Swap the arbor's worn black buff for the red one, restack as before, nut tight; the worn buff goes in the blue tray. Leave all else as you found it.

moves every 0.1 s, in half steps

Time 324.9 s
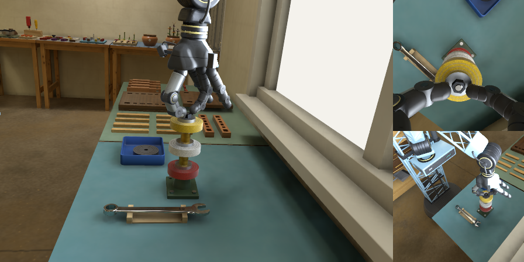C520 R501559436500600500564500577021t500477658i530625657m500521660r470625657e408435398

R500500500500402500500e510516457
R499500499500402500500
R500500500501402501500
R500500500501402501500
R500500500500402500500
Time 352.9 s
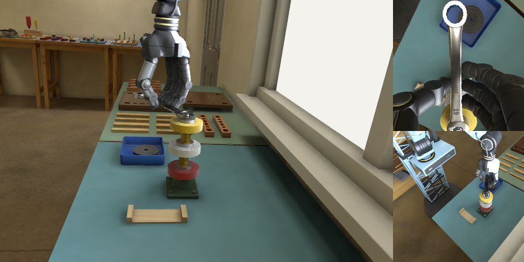C520 R484557456499600500579501562014t500476675i530513677m500514677r470516677e394425421

R511498509501512499500
R516498512501518499500
R516500512501516499500
hold
hold
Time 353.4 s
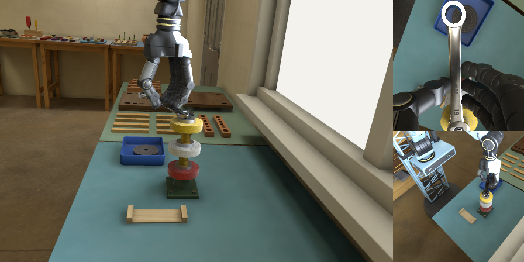C520 R486557457500600501584500555014t500476675i530512677m500514677r470516677e396426421

R507498505
hold
R510498505500506500500
R516498509500516500500
R518500511499518499500
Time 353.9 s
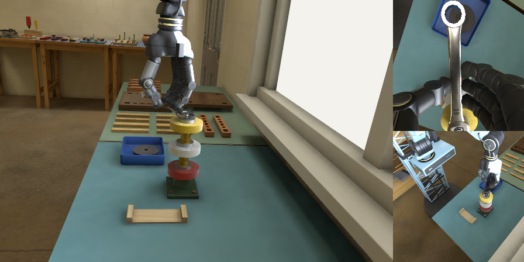C520 R486557457499600500586501552014t500476675i530512677m500514677r470516677e396426422

hold
hold
R510498505501502499500
R508498503
hold
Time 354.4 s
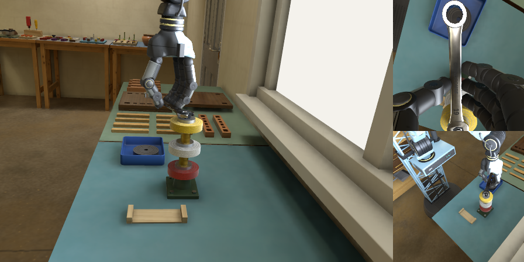C520 R487557458500600500588500548014t500476675i530512677m500514677r470516677e397426423

R510498505501506499500
R515498508500514500500
R518498508500516500500
R515498508
hold
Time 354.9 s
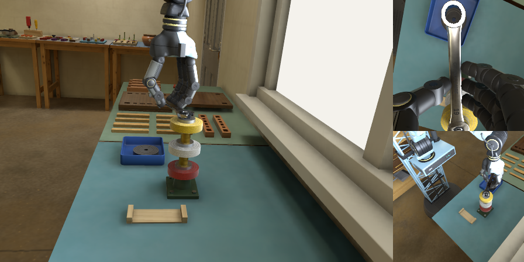C520 R489557459499600500591501541014t500476675i530512677m500514677r470516677e398427423

hold
hold
R514498506500510497500
R519498507500518497500
R518498508501516499500
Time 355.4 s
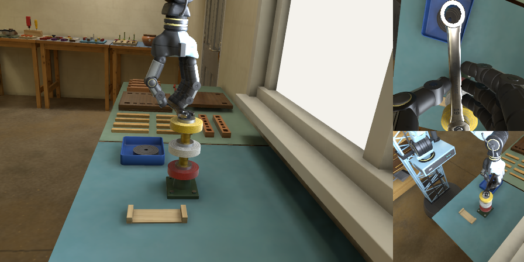C520 R490557459500600500593500536014t500476675i530512677m500514677r470516678e399427424

hold
hold
hold
hold
R514498504499510499500
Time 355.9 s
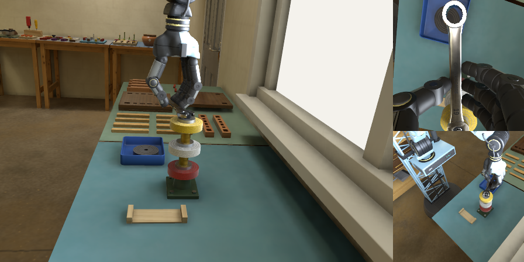C520 R491557460500600501594500533014t500476675i530512677m500514677r470516677e399428424

R519498507499516499500
R518500505500514500500
hold
hold
hold
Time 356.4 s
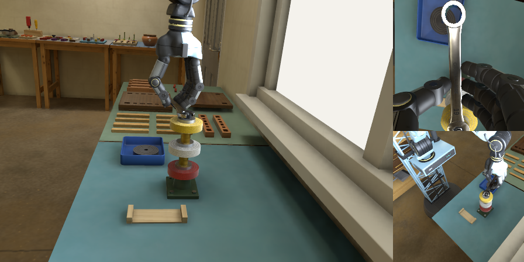C520 R493557460499600500596501527014t500476675i530512677m500514677r470516677e401428425

hold
R514498504500510497500
R520498504500516497500
R518498505500514500500
Ri500498499m500493497
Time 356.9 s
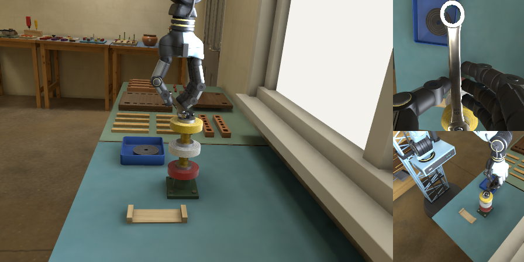C520 R494557461499600500598501520014t500476675i530512677m500514677r470516678e402429426

hold
R510498502
hold
R511498501500506497500
R515498502500512497500t500526488
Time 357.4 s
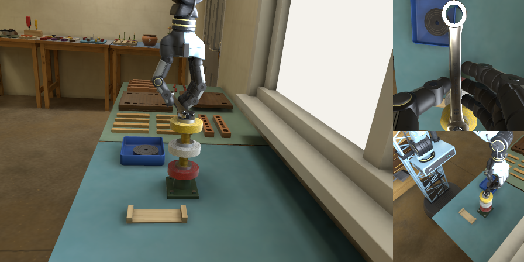C520 R495557461500600500598500518014t500476675i530512677m500514677r470516678e402429426

R518498502501514499500
hold
hold
hold
hold
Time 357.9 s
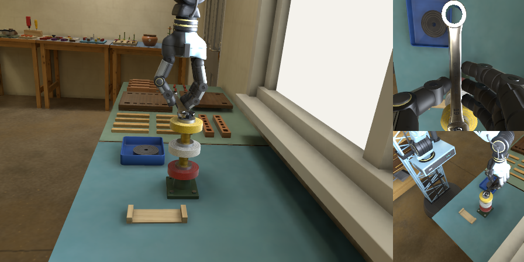C520 R496557461499600501599500514014t500477675i530512677m500514677r470516677e403430426

R515498502499510499500
R520498501499516499500
R518500502
R514498501
hold
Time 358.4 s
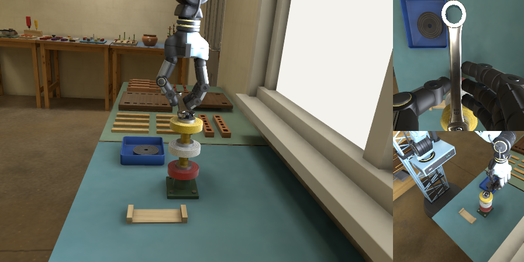C520 R497557462500600500600500508014t500477675i530512677m500514677r470516677e404430427

hold
hold
R516498499501510499500
R521498500501516499500
R520498501501514499500t500524491i500492497m500490496
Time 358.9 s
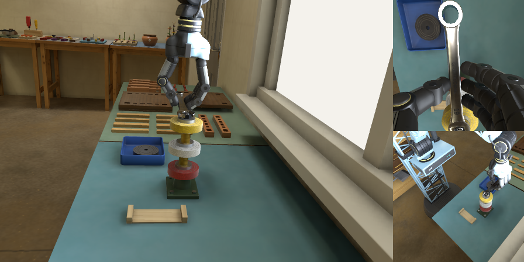C520 R498557462499600500600501502015t500475675i530511676m500513677r470516677e405431428

Rt500525490i500493497m500491496
hold
hold
R507498502499494499500
R500498500499486499500
R493498498500482497500
